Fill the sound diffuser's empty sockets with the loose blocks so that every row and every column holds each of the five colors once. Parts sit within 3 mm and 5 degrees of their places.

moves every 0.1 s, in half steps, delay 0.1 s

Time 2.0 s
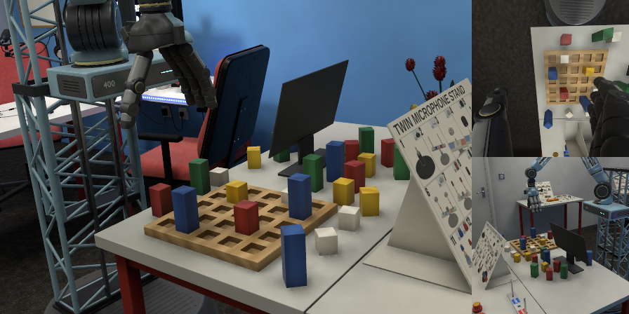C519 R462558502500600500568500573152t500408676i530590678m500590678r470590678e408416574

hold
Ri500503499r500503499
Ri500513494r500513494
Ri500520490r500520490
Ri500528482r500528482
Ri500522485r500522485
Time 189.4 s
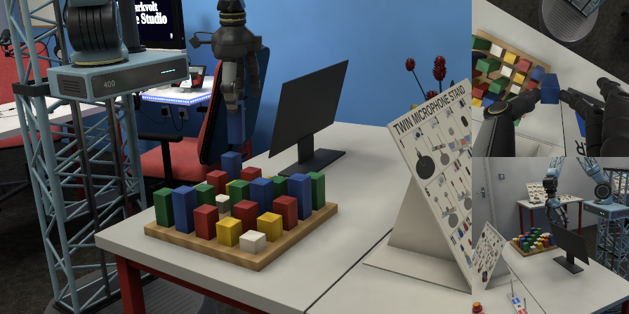C519 R494570559496600508526493596029t500472675i530595676m500525677r470595676e414421567

R477494392502524501500
R479498391501522502500
R483504390501522502500
R486510391502522501500
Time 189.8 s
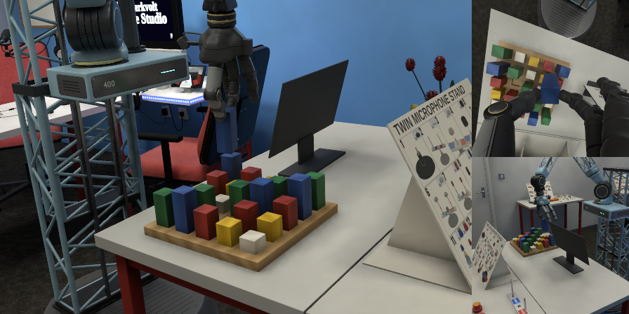C519 R488569535497599512543491590029t500472675i530595676m500525677r470595676e408426559

R488518391502522501500
R491530394501520502500
R495550408500518500500
R497568423500516500500
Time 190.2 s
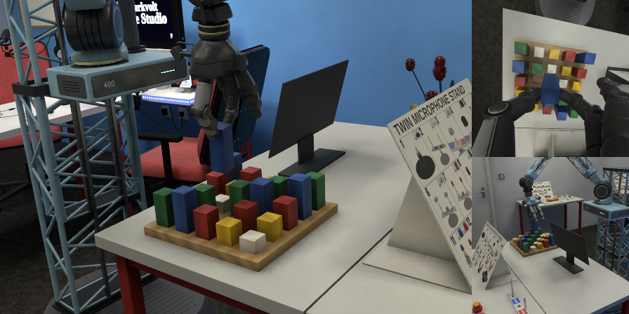C519 R486573511497599515557489582029t500472675i530595676m500525677r470595676e407435548

R499582450500510500500
R502584479e512550459
R501566498e510536472
R501544502e508520485
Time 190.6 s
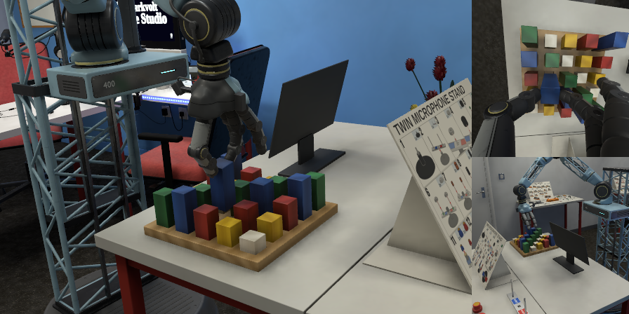C519 R485589500498599516563488577029t500472675i530595676m500525677r470595676e410448536

R501520504
hold
hold
R500500500
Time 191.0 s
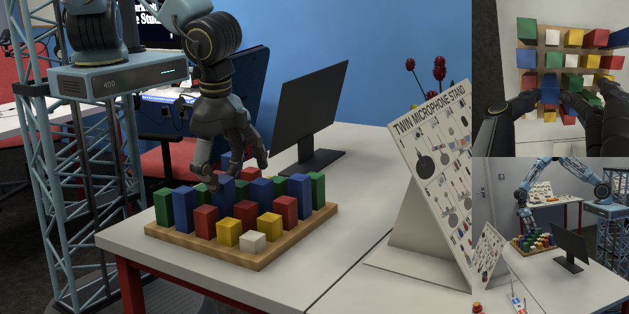C519 R486595500499599516563489577029t500472675i530595676m500525677r470595676e411451534

hold
hold
R499502504
R500506506501500502500
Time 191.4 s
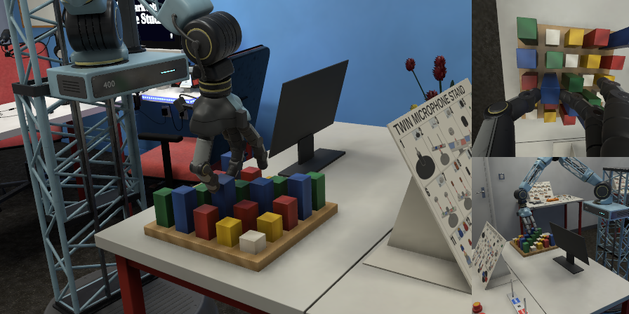C519 R486595500499599515563489577029t500472675i530595676m500525677r470595676e411451534

R500508506
R501508502
R499506498
R499504496
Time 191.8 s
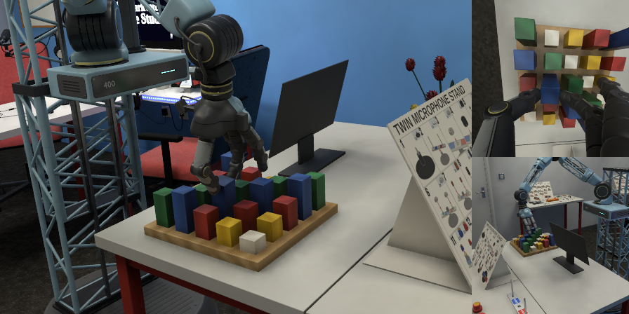C519 R486597501498599516563489577029t500472675i530595676m500525677r470595676e412452534

R500502494
R501502491
R500504500494500500500
R499506511487500498500
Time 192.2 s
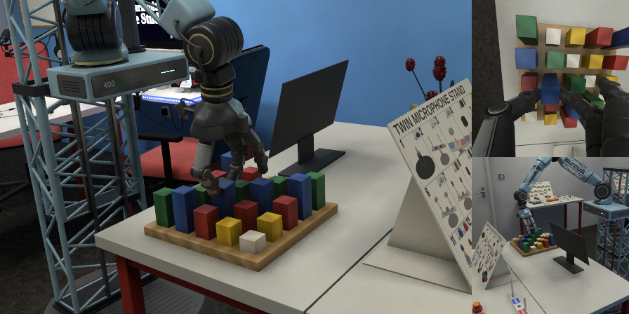C519 R486598500498599516563489577029t500472675i530595676m500525677r470595676e412453533

R497506518482500497500
R497508518483500499500
R498508515487500500500
R500506513491500499500
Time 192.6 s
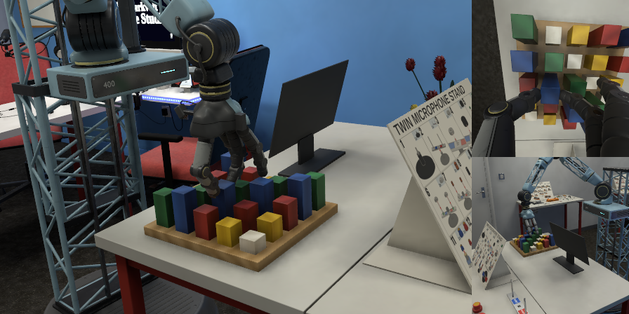C519 R485599503499600505563496578029t500472675i530595676m500525677r470595676e415447538

R500502506494500500500
R501500502
hold
hold
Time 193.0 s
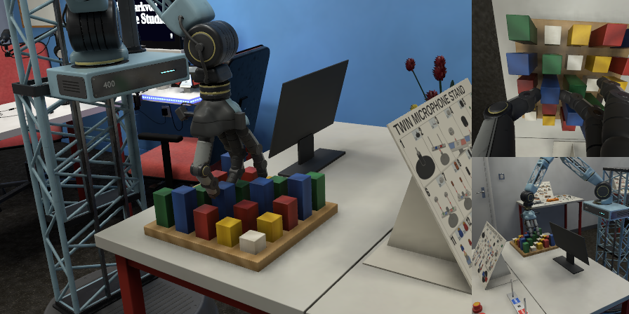C519 R485600504499600501563500578029t500472675i530595676m500525677r470595676e418445540

Rt500517495m500475491
Rt500506499m500491498
Rt500499500m500500501
Rm500500499
Rt500499499m500500499
Rm500500499
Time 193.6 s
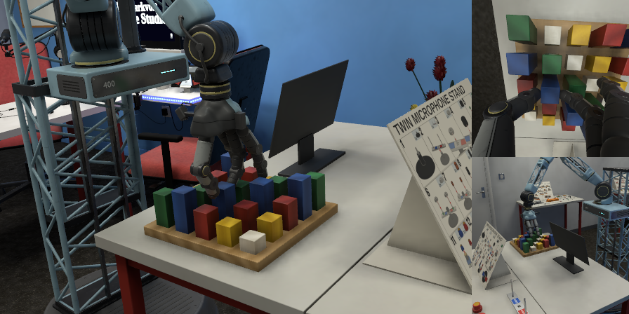C519 R485600504499600501563500578034t500470676i530595676m500527678r470595676e418445540

Rt500498500i500502499m500502500r500502499
Rt500498500m500502500
R500496500t500498500m500502500
R498482501i500506497r500506497
R497466505t500498500i500516491m500503500r500517491
R487448519t500495500i500517490m500506500r500518490
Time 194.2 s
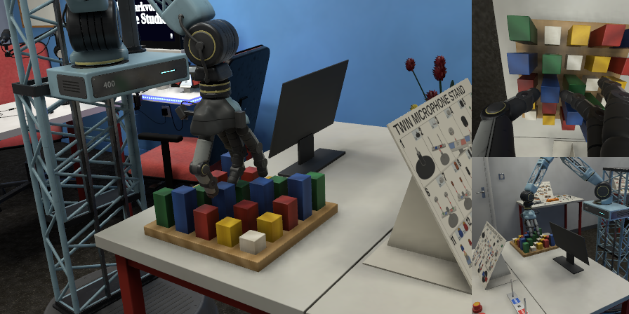C519 R485599504499600501563500578038t500468675i530597675m500529678r470597675e417444541

R478436536t500498500i500516489m500503500r500520487
R467430550t500495500i500514489m500505500
R462432560t500493500i500511491m500507500r500509493
R459438563t500490500m500510500r500505496
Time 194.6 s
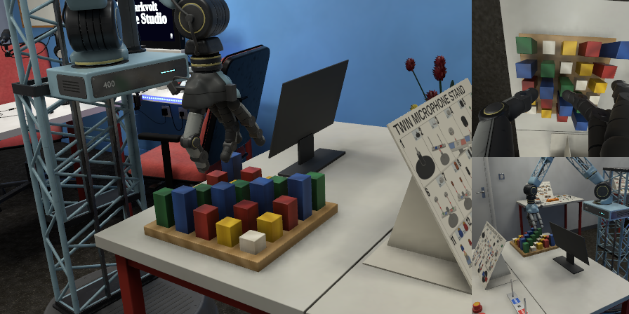C519 R481586511500600500563500578046t500464675i530617663m500533678r470619662e411433551

R455440566t500488500i500504497m500511500r500503497e459444571
R455444570t500488500m500512500
R453448571r500501499
R453452573
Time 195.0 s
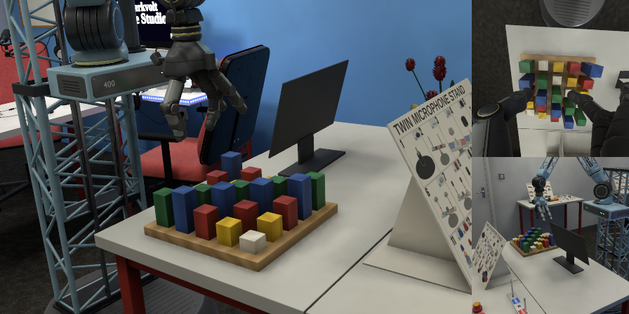C519 R471573525500600500563500578069t500453675i530625657m500545678r470624658e403420568

R454458575
R456470568
R463484557502500499500
R476502539
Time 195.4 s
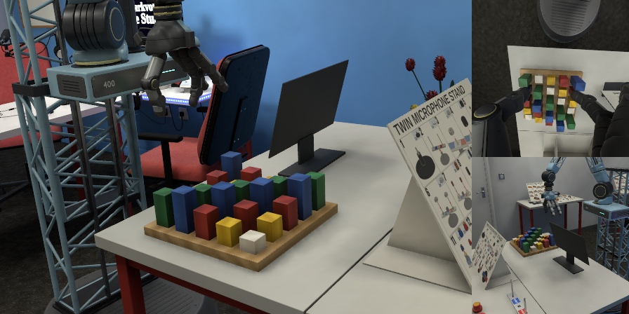C519 R461564540500600499563500578079t500448675i530625657m500550678r470625657e399410588

R486514521t500499501
R494512508
R499504502
hold
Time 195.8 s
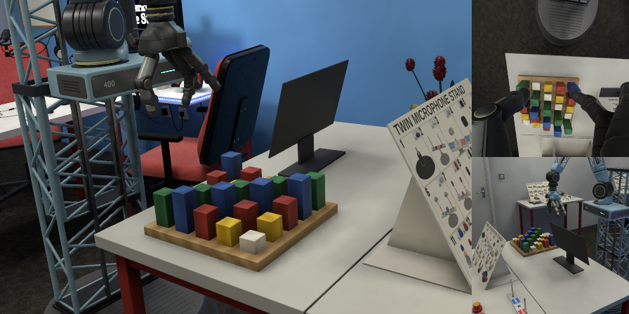C519 R458565546500600500563500578080t500447676i530625657m500550678r470625657e398408593

hold
hold
hold
hold
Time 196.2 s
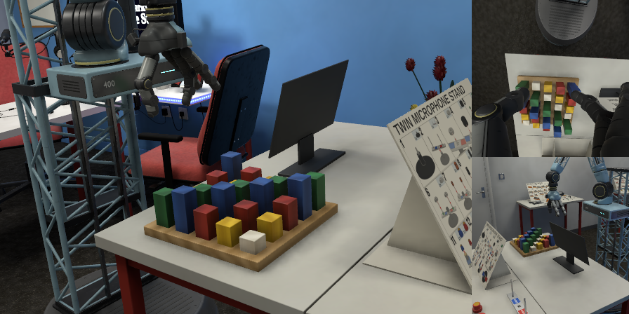C519 R458565546500600500563500578080t500447676i530625657m500550678r470625657e398408593

hold
hold
hold
hold
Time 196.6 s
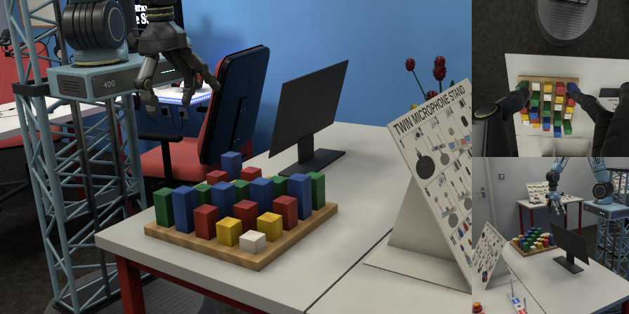C519 R458565546500600500563500578080t500447676i530625657m500550678r470625657e398408593

hold
hold
hold
hold
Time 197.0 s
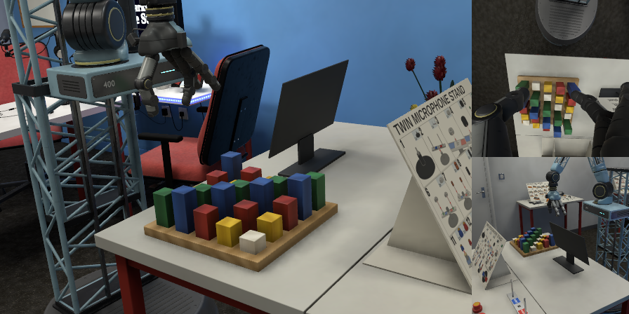C519 R458565546500600500563500578080t500447676i530625657m500550678r470625657e398408593

done
